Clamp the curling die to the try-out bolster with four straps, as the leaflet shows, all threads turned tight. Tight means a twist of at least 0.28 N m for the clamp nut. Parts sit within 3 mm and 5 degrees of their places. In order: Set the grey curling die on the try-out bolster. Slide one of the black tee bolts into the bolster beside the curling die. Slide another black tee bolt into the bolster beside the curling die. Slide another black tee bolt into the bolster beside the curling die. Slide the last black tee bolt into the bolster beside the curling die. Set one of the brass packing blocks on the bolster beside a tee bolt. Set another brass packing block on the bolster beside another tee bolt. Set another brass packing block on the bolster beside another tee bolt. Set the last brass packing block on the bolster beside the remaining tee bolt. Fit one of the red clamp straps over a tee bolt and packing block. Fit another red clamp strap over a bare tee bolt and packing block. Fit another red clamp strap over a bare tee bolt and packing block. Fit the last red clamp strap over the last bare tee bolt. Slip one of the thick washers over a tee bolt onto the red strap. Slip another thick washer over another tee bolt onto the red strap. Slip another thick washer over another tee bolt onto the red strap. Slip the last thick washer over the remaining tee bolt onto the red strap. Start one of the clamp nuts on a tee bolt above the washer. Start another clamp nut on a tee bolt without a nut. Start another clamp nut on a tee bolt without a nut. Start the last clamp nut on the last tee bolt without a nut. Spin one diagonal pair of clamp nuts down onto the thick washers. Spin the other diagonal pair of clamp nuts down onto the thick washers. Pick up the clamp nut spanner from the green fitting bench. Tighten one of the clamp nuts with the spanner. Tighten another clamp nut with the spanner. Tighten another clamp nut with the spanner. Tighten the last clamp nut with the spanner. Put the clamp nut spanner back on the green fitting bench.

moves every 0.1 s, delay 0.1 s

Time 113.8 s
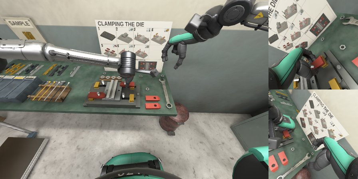C550 R544556340501600500451500587052t515513624i523580625m507580625r490540566l479539559e623520268 L495590340482598502496501400024t515474624i525435626m506435625r490457556l478459551e423519291

hold
Lt501485496i498507498m500507498
Lt499500500i499500500m500501500
Lt500501500i500499500m500499500
L499498500t500501500i501498500m500498500
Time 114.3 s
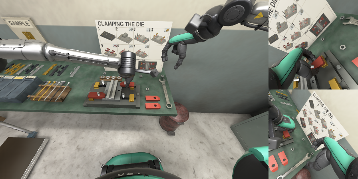C550 R544556340501600500451500587052t515513624i523580625m507580625r490540566l479539559e623520268 L495590340482598502496501400025t515475625i524434626m506434625r490457556l478459551e423519291

L500492500t500501500i501498500m500498500
L501486499t500502500i500497500m500497500e500491498
L508484495500500498500t500507500i499492500m500492500r500502504l500501502
L518485491500499497500t500511500i499488500m500487500l501502505
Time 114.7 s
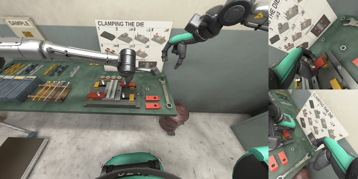C550 R544556340501600500451501587052t515513624i523580625m507580625r490540566l479539559e623520268 L495588340482598502496501400030t515477625i525432626m506432625r490457556l478459551e422518291

L532493485499499495500i499490500m500490500r500502507l500501504
L543502480499498493500e527502509
L550509476499498492500r500500504l500500502
L551512475500498492500r500500502
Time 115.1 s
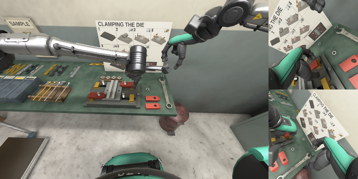C550 R544556341501600500451501587052t515513624i523580625m507580625r490540566l479539559e623520268 L508585334489599501498500400052t515487625i524420626m506420625r490459562l478460555e429517293

L543513478500499493500r500500502
L533513484500499495500t500499500l500500502
L519511491500499497500r500500502
L508508496500500498500
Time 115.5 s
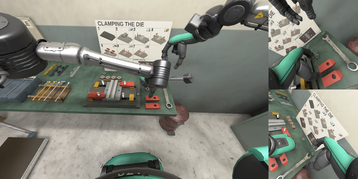C550 R544556340501600500451500587052t515513624i523580625m507580625r490540566l479539559e623520268 L526590325498600500500500400053t515488625i524420626m506419625r490459565l478460557e442522297

L502504498l501500501
hold
hold
Ll500501501
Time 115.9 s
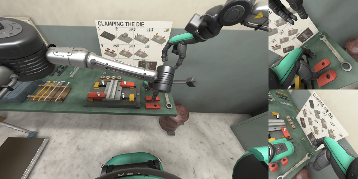C550 R544556340501600500451501587052t515513624i523580625m507580625r490540566l479539559e623520268 L529592324500600500500500400052t515487625i524420626m506419625r490459566l479460559e444524297

hold
hold
L500500501
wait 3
L501504500t500495500i500506500m500505500
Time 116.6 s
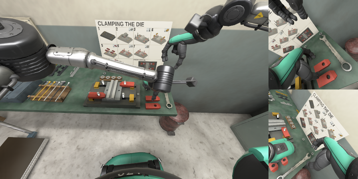C550 R544556340501600500451501587052t515513624i523580625m507580625r490540566l479539559e623520268 L529592324500600500500500400052t515487625i524420626m506419625r490459566l479461560e444524297

L502509500e504500500
L503515500t500495500m500505500
L504519500t500495500i500506500m500505500
L504520500t500496500i500506500m500505500
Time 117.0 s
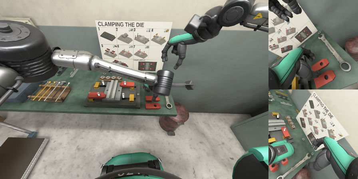C550 R544556341501600500451500587052t515513624i523580625m507580625r490540566l479539559e623520268 L529597325500600500500500400042t515482625i524425626m506425625r490459566l479461560e446525297

L503517500500501500500t500495500i500507500m500505500
L501511500t500495500i500507500m500505500
L500506499t500495500i500507500m500505500
Lt500495500i500502500m500505500
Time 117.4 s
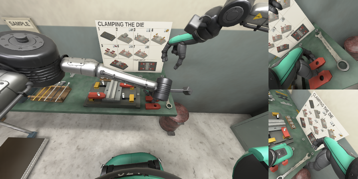C550 R544556341501600500451501587052t515513624i523580625m507580625r490540566l479539559e623520268 L531603324500600500499500400029t515476625i524433626m506431625r490459566l479461560e448529297

Lt500499499m500505500
Lt500497499i499505499m500501500
Lt501487497i499510498m500505498r500500498l500499499
Lt502476493i498515496m500509496r500500497l501500497
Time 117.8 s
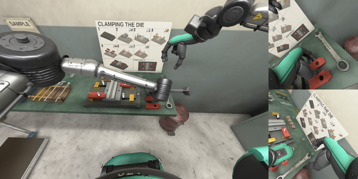C550 R544556341501600500451500587052t515513624i523580625m507580625r490540566l479539559e623520268 L531604325500600500499500400027t515476625i524434626m506434626r490459566l479461560e448529297

L499500499t503468489i497517494m500513494
L499497499i497517494r500500497l501499497
L499493500t503471490r500500497l501500497
L496482501r500500497l501500498
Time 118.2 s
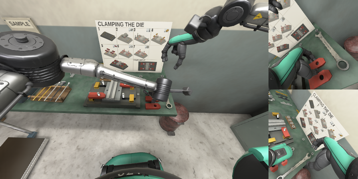C550 R544556341501600500451501587052t515513624i523580625m507580625r490540566l479539559e623520268 L530603324500600500499500400024t515474624i524435626m507435625r490459563l479460556e447529297

L491472502r500500497l500500498e488482498
L482461504
L474455506r500499497l500500498
L466456508
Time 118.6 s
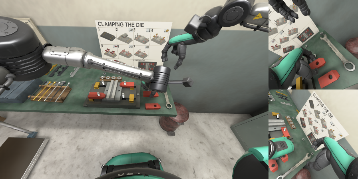C550 R544556341501600500451500587052t515513624i523580625m507580625r490540566l479539559e623520268 L525591326500600500499500400024t515474624i524435626m507435625r490460560l479460554e442523297

L459462509r500499498l500499498
L451473511e454488484
L446485512500501500500r499499498e451493480
L442493513e449500476
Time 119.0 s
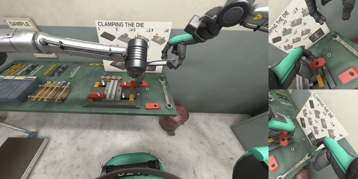C550 R544556341501600500451500587052t515513624i523580625m507580625r490540566l479539559e623520268 L507577330500600500499500400024t515474624i524435626m507435625r490458557l479460552e425516291

L439497514t504470490r499499499l500499499e450503472
L438499514e454505469
L440501513e458509468
L443501513500501501500e464508468
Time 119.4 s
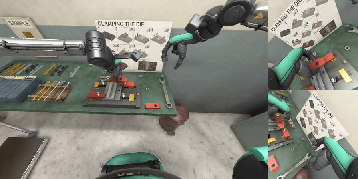C550 R544556340501600500451500587052t515513624i523580625m507580625r490540566l479539559e623520268 L481576336500600500498500400024t515474624i524435626m507435625r490458556l478459551e404517280

L446505512e470510470
L456506510e478507475
L468509507
L482508504
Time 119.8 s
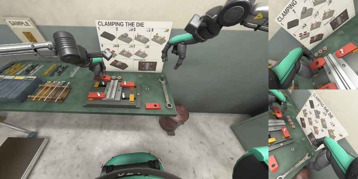C550 R544556341501600500451501587052t515513624i523580625m507580625r490540566l479539559e623520268 L461579341499600500497500400024t515474624i524435626m507435625r490458556l478458551e391521267

L492507502
L498503501
hold
hold
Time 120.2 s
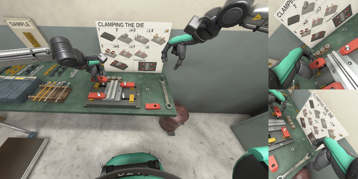C550 R544556341501600500451501587052t515513624i523580625m507580625r490540566l479539559e623520268 L457582342499600500498500400024t515474624i524435626m507435625r490458556l478458551e388523265

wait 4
L501498499
hold
hold
L500499500
hold
L500500500500499500500
L500501501500498500500
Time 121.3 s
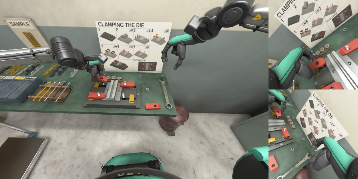C550 R544556341501600500451501587052t515513624i523580625m507580625r490540566l479539559e623520268 L457582342499600500498500400024t515474624i524435626m507435625r490458556l478458551e388523265

L500502501499497501500
L500503501499497501500
L501505501500498501500
L500507500
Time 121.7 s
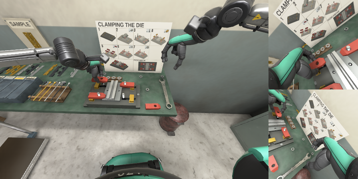C550 R544556341501600500451501587052t515513624i523580625m507580625r490540566l479539559e623520268 L457583342498600499501499400024t515474624i524435626m507435625r490458556l478458551e389523266

L500509499500499500500
L500512499500498500500
L500513500
L500512500500499500500
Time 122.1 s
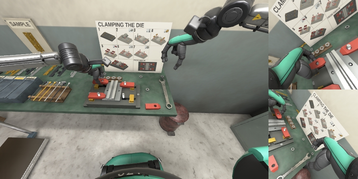C550 R544556341501600500451501587052t515513624i523580625m507580625r490540566l479539559e623520268 L458587342498600499503499400024t515474624i524435626m507435625r490458556l478458551e390525267

L500507500
L500504499
Lt505471489m499513494
hold
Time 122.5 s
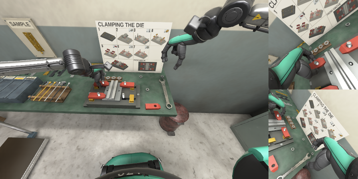C550 R544556341501600500451501587052t515513624i523580625m507580625r490540566l479539559e623520268 L457591342498600499504499400024t515474624i524435626m507435625r490458556l478458551e390527268

hold
L500499500500499500500
hold
L500499500500500500500
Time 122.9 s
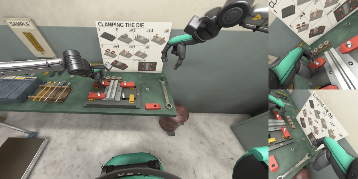C550 R544556341501600500451501587052t515513624i523580625m507580625r490540566l479539559e623520268 L457591342498600499505499400024t516474624i524435626m506435625r490458556l478458551e390527268

hold
L500499500500501500500
L500498500500502500500
L500498500500503500500
L500499499500503500500
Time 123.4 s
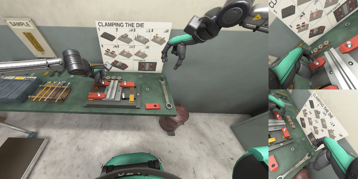C550 R544556341501600500451501587052t515513624i523580625m507580625r490540566l479539559e623520268 L457591342498600499503499400024t516474624i524435626m506435625r490458556l478458551e390527268

L500500499
Lt503471490i498517494
hold
hold
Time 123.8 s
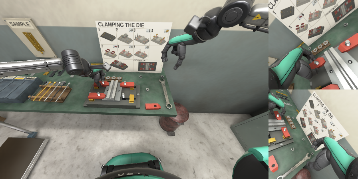C550 R544556341501600500451501587052t515513624i523580625m507580625r490540566l479539559e623520268 L457591342498600499501499400024t516474624i524435626m506435625r490458556l478458551e390527267

Lt501485497i499508498m499506498
Lt501500500i499500500m500501500
Lt500501500i499499500m500499500
L500498500i499498500m500498500
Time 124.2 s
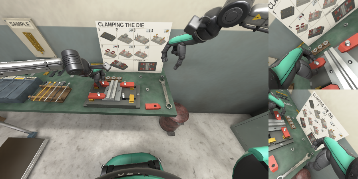C550 R544556341501600500451501587052t515513624i523580625m507580625r490540566l479539559e623520268 L457591342498600499501499400025t516476625i525435626m506435625r490458556l478458551e390527267

L500494500t500501500i500498500m500498500
L500489500t500502500i500497500m500497500
L500485499t500507499i500491499m500492500r500500503l500501503e499492498
L500483499t499505499r500501504e501490499
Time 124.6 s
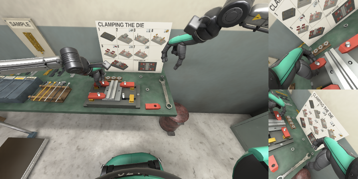C550 R544556341501600500451501587052t515513624i523580625m507580625r490540566l479539559e623520268 L457589342498600500501500400030t516478625i524432626m506432625r490458556l478458551e389526267

L500484500t499503500r501503504l501502506
L500487500r500501505
L500495499r500501505l500500503
Lt500499500r500500504l500500502
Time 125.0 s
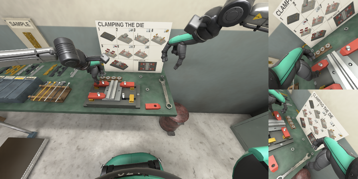C550 R544556341501600500451501587052t515513624i523580625m507580625r490540566l479539559e623520268 L457583342498600499501499400043t515483624i524424625m506425625r490460561l478461556e389523266

Li500501500l500500502
Lr500500502
Ll501500501
R499500499500500501500
R496501497498500502500
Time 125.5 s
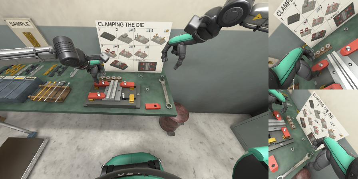C550 R544556341501600500451501587052t515513624i523580625m507580625r490540566l479539559e623520268 L457582342498600499501499400042t515482624i524425625m506425625r490460566l478461559e389523266

R493503494496500505500
R489504492494501507500
R485504489492501510500
R481504485489501513500
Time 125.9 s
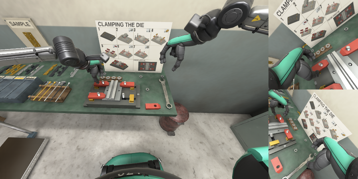C550 R541557338495600495452502588052t515513624i523580625m507580625r490540566l479539559e623520268 L457582342498600499501499400042t515482624i524425625m506425625r490460566l479461559e389523266

R478504483487502515500
R476503481484503517500
R473500479482504520500
R472497478479506522500
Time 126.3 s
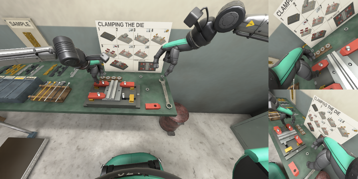C550 R531559331474594477453509588052t515513624i523580625m507580625r490540566l479539559e623522269 L457582342498600499501499400042t515482624i524425625m506425625r490460566l479461559e389523266

R471493478477507523500
R471488479474508524500e501504501
R472484482471510525500e501503501
R474480486468512526500e501505500
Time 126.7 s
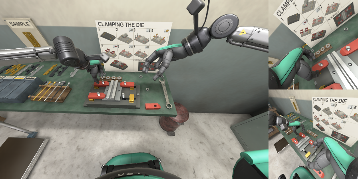C550 R517555320444569454456523587052t515513624i523580625m507580625r490540566l479539559e623525269 L457582342498600499501499400042t515482624i524425625m506425625r490460566l479461559e389523266

R477477492466514526500e501508500
R481475499463515526500e501508500
R486475506460517526500e500508500
R491478513458518525500e500508500
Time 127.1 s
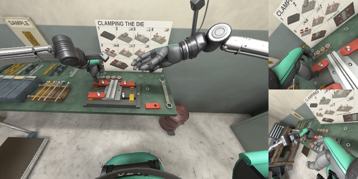C550 R506543316418516446459549577052t515513624i523580625m507580625r490540566l479539559e623526269 L457582342498600499501499400042t515482624i524425625m506425625r490460566l479461559e389522266

R496482521456519524500e500508500
R501487529454520524500e502508499
R507489538455523523500e501505499
R512493545456525522500e499507501
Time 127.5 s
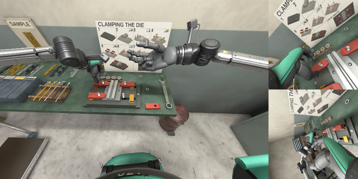C550 R504533326411460479455575547052t515513624i523580625m507580625r490540566l479539559e623530269 L457582342498600499501499400042t515482624i524425625m506425625r490460566l479461559e389523266

R516499548456526520500e500504501
R519513545455525518500e500503502
R521526540454525516500
R522536533453524513500
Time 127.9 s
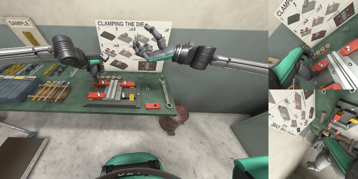C550 R510532348430443543443581514052t515513624i523580625m507580625r490540566l479539560e623531270 L457582342498600499501499400042t515482624i524425625m506425625r490460566l479461559e389522266

R523541524453523511500
R523541514454523509500e499500502
R522540504455522506500e498502503
R519538493455520504500e499501503
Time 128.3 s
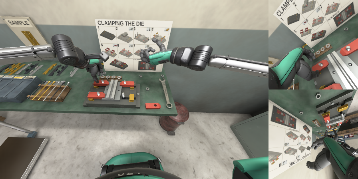C550 R521550361460481590430569483052t515513624i523580625m507580625r490540566l479539560e623532270 L457581342498600499501499400042t515482624i524425625m506425625r490460566l479461559e389522266

R516535482456517502500e498499504
R512532472458514500500e498499504
R508526463459511499500e498499504
R506519456461508499500e497500504
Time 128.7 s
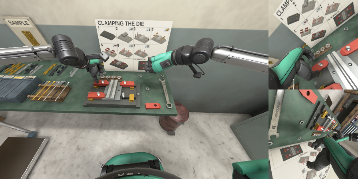C550 R529568354484540590421550464052t515513624i523580625m507580625r490540566l479539560e622532272 L457581342498600499501499400042t515482624i524425625m506425625r490460566l479461559e389522266

R504512453463505498500
R504505452465502497500
R504498453468500497500
R504493455472498496500
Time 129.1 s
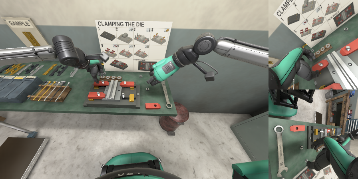C550 R532576334492581558419529449052t515513624i523580625m507580625r490540566l479539560e621532273 L457582342498600499501499400042t515482624i524425625m506425625r490460566l479461559e389523266

R505489458475497496500
R506487462477496496500
R506486467480496497500
R506487473484496497500 L500500500
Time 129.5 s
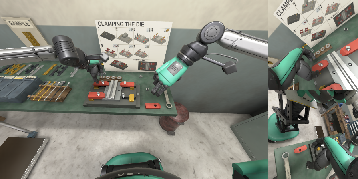C550 R534573315496597524423512438052t515513624i523580625m507580625r490540566l479539560e621531274 L457582342498600499501499400042t515482624i524425625m506425625r490460566l479461559e389523266

R505488478487496497500
R504490483490496498500
R504492488493497499500
R503495493495498499500
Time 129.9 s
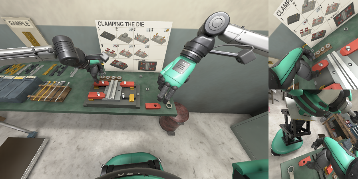C550 R537568304499600504427502432052t515513624i523580625m507580625r490540566l479539560e620531275 L457582342498600499501499400042t515482624i524425625m506425625r490460566l479461559e389523266

hold
hold
hold
hold
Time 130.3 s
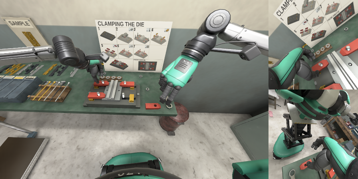C550 R537567302500600500428500431052t515513624i523580625m507580625r490540566l479539560e620531275 L457582342498600499501499400042t515482624i524425625m506425625r490460566l479461559e389523266

R500497500i500501500
R499495500500499500500
R496498503500493500500
R493505506501485500500
R488518511501475500500
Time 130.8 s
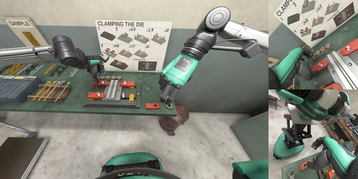C550 R537565302500600500431500428052t515513624i523581625m507580625r490540566l479539560e619531277 L457582342498600499501499400042t515482624i524425625m506425625r490460566l479461559e389523266

R484531515500468501500
R482540517500463501500
R482543517501463500500
R485539513501469500500
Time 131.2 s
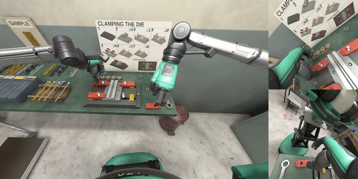C550 R531577308499600500467500405052t515513624i523581625m507580625r490540566l479539560e606535290 L457582342498600499501499400042t515482624i524425625m506425625r490460566l479461559e389523266

R489531509501477500500
R494520505501487500500
R498511502501494500500
R500504501
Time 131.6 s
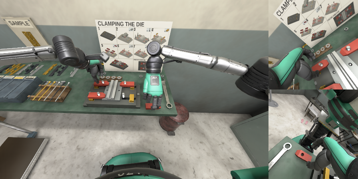C550 R526590312499600500502500400052t515513624i523581625m507580625r490540566l479539560e595541298 L458582342498600499501499400042t515482624i524425625m506425625r490460566l479461559e389523266

R500501500
hold
hold
R502504500t500503500i500497500m500498500
R503509500t500505500i500495500m500495500
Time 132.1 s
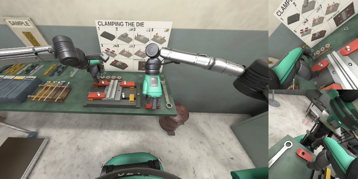C550 R526592313499600501503501400052t515513624i523581625m507580625r490540566l479539560e594542298 L457582342498600499501499400042t515482624i524425625m506425625r490460566l479461559e389523266

R504516500499500500500t500505500
R504520500t500505500i500495500m500496500e502505498
R504520500t500504500i500495500m500496500
R503515500t500504500m500496500
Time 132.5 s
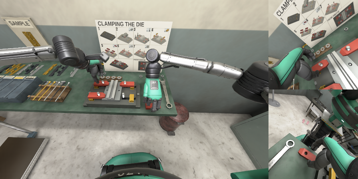C550 R527598313499600500504500400042t515518625i523576625m507575625r490540566l479539560e595544298 L457582342498600499501499400042t515482624i524425625m506425625r490460566l479461559e389523266

R501510500t500504500i500496500m500496500
R500505500t500504500i500496500m500496500
Rt500504500i500496500m500496500
Rt500505500i500496500m500496500
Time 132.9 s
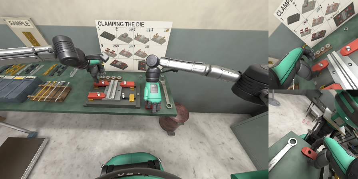C550 R528603313499600500503500400032t515523625i523570625m507570625r490540566l479539560e595545297 L457582342498600499501499400042t515482624i524425625m506425625r490460566l479461559e389523266

Rt500505499i500496500m500496500
Rt500506500i500501500m500496500
Rt500507498i500498499m500498499
Rt501517495i499492498m499494497r500500497l500500498
